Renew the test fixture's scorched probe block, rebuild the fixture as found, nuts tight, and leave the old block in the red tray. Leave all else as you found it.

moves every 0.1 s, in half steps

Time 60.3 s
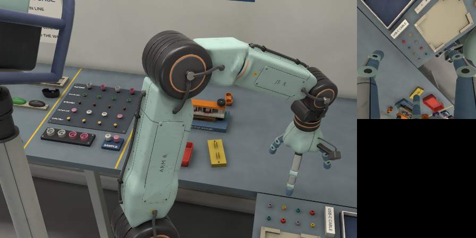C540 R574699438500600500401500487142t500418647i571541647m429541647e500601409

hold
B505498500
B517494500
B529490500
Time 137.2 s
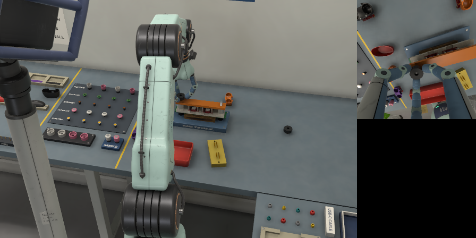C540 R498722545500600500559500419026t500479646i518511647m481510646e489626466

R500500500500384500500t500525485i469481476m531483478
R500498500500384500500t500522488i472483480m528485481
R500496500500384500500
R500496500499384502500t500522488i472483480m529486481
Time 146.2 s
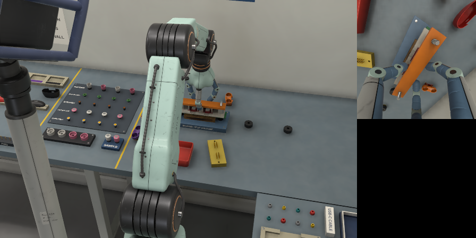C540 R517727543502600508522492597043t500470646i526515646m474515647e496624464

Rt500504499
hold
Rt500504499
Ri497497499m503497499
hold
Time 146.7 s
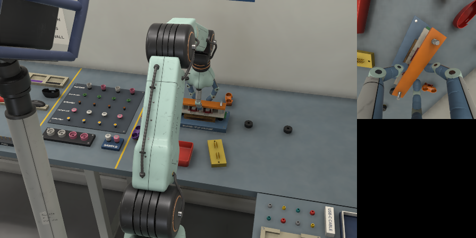C540 R517727543502600508522492597038t500471646i522514645m478514645e496624464

R500492500
R501482498
R501466498
R500450500
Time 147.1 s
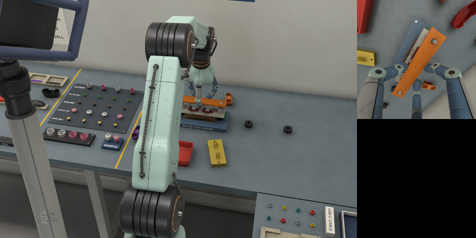C540 R517723543502600508522492597038t500471646i522514645m478514645e496623462

R500432500
R507424496
R543448472
R582478447498500501500
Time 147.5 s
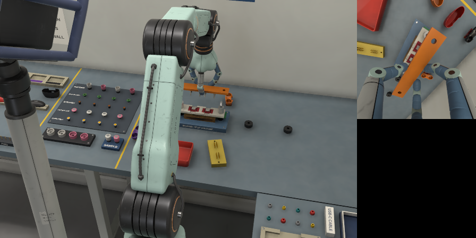C540 R520709541502600508522492597037t500471646i522514645m478514645e496618457

R605502433
R605518431496500501500
R603526432
R600530434496498499500
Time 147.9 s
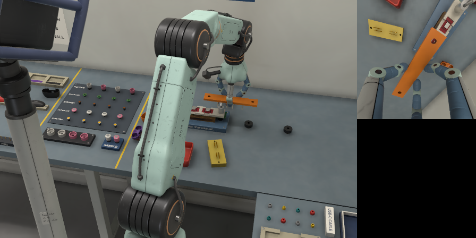C540 R543712526501600506522494597037t500471646i522514645m478514645e504616452

R602536434496498499500
R598546435496500501500
R588560441
R575574452
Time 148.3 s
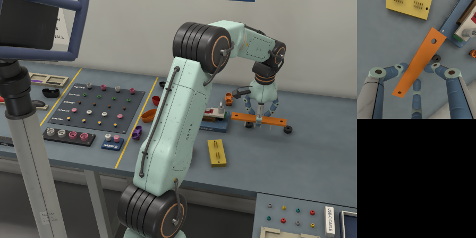C540 R565722512500600503521497598037t500471646i522514645m478514645e515619452

R543576472
R513570491
R500550500
R498532501
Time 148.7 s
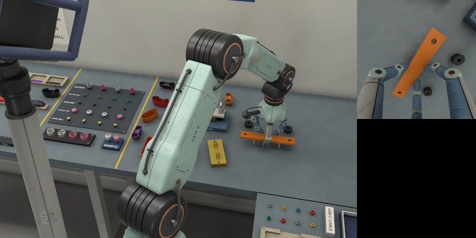C540 R571737508500600503521497598037t500471646i522514645m478514645e521625455

R498518499
R500510500
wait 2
Ri499498500m501498500
Rt500501500i500499500m500499500
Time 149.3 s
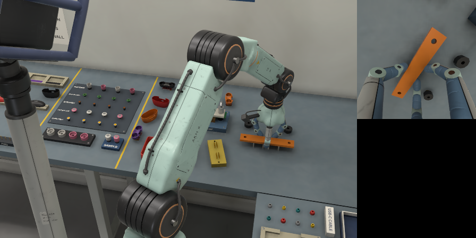C540 R571739508501600503521497598038t500470647i522514645m478514645e521626456

Rt500499500i501501500m499501500
Rt500497500i503502500m497502500
Rt500495500i505503500m495503500
Rt500493500i508503501m492503501
Rt500496500
Rm495502501
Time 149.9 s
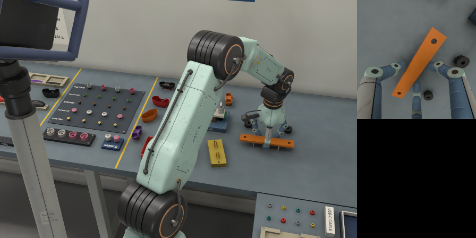C540 R571740508501600503521497598052t500464646i528517646m472517646e521626456

Ri503501501
hold
hold
R500470500t500512500i491494500m509494500
R497442503i490494500
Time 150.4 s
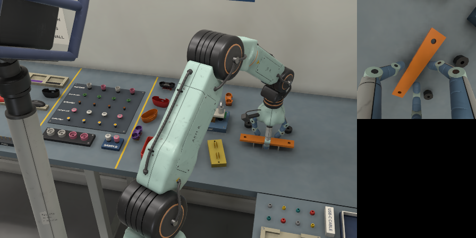C540 R571737508500600503521497598052t500466647i530517647m471517647e521625455

R479440517t500501500i498499500m502499500
R458450534498500499500t500504499i493496498m507496498
R442456547t500502499i498499499m502499499
R434454555498500501500t500507499i493496498m507496498
